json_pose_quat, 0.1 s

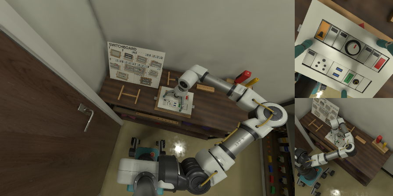R 506 -179 76, 1 1 -100, -15 -99 -1, 166, tips 0 -88 200, 77 46 199, -78 45 199. Base. Camera 159 -4 954, 36 4 -93, 9 -100 -1
{"arm": {"position": [0.506, -0.179, 0.076], "rotation": [0.006, -0.997, 0.076, -0.003], "gripper": 0.166, "thumb": [0.000, -0.088, 0.200], "index": [0.077, 0.046, 0.199], "middle": [-0.078, 0.045, 0.199]}, "base": [0.000, 0.000, 0.000]}

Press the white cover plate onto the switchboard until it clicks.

{"arm": {"position": [0.507, -0.178, 0.072], "rotation": [0.000, -0.997, 0.076, -0.001], "thumb": [0.000, -0.090, 0.199], "index": [0.077, 0.045, 0.199], "middle": [-0.078, 0.044, 0.199]}}
